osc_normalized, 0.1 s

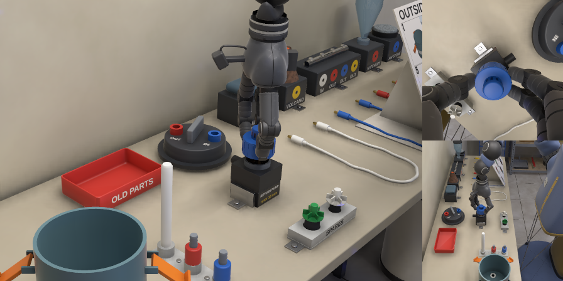R 550 117 112, 1 0 -100, 77 -64 1, 43, tips 0 -34 176, 15 31 178, -15 32 178. Camera -43 921 616, 58 -67 -46, -74 -67 4

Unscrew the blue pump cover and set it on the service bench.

[-0.004, -0.080, 0.040, 0.000, 0.000, 0.000, 0.62, 0.000, 0.000, 0.000, 0.000, 0.000, 0.000, 0.000, 0.000, 0.000]
